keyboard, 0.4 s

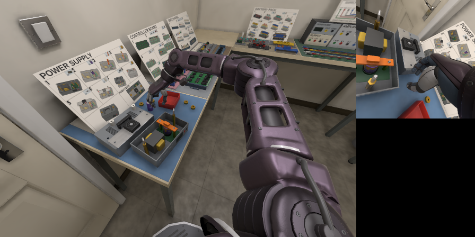R -85 381 460, 0 100 1, -96 0 -28, 28, tips 13 19 104, 20 60 105, 5 60 105, -8 34 55, -18 32 49. Base. Head -31 46. Camera 483, 0 72 70, 100 0 0

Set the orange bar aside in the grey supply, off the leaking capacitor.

> d29 r14 s68 q29 little -1 1 1
